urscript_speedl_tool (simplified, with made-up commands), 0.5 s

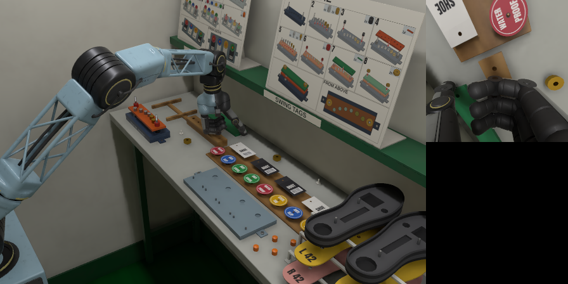R 5 770 1361, 7 100 4, -99 7 -11, 51, tips 0 -99 173, 30 -25 119, 0 -25 119, -30 -25 119. Base. Camera 783, 0 51 86, 100 1 0

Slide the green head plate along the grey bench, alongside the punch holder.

speedl(in_tool([-0.051, 0.027, -0.001, 0.00, 0.00, 0.00]), a=5)
rq_move(169)
set_thumb([0.000, -0.002, -0.001])
set_index([0.000, 0.000, 0.000])
set_middle([0.000, 0.000, 0.000])
set_ring([0.000, 0.000, 0.000])
set_base([0.000, 0.000, 0.000])
